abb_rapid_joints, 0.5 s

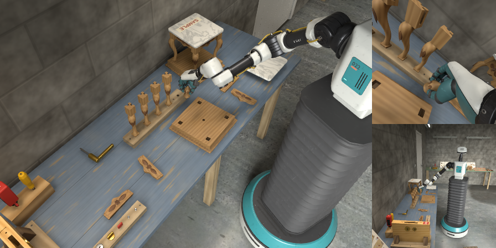R joints -12 46 93 7 -65 79, 369 -574 116, 7 -3 -100, 44 -89 5, 23, tips 15 27 124, 21 64 126, 3 67 125, -12 60 122, -28 62 109. Torso joints 457. Base. Camera 950 366 1268, -32 -53 -79, -85 52 0
MoveAbsJ [-11.9,46.4,93.1,6.7,-65.0,78.9], vmax, fine, tool0;
g_MoveTo 23.5;
Set_thumb [15.3,27.0,124.2];
Set_index [21.4,64.2,125.7];
Set_middle [3.3,66.7,125.5];
Set_ring [-12.2,59.7,121.6];
Set_little [-28.0,61.6,109.4];
Set_torso [457.2];
Set_base [0.0,0.0,0.0];

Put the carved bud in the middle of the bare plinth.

MoveAbsJ [-11.2,30.4,104.9,-6.7,-78.1,75.0], vmax, fine, tool0;
g_MoveTo 8.7;
Set_thumb [16.9,43.2,119.8];
Set_index [20.5,53.6,122.7];
Set_middle [3.8,60.5,123.5];
Set_ring [-12.2,60.4,121.7];
Set_little [-28.0,61.5,109.4];
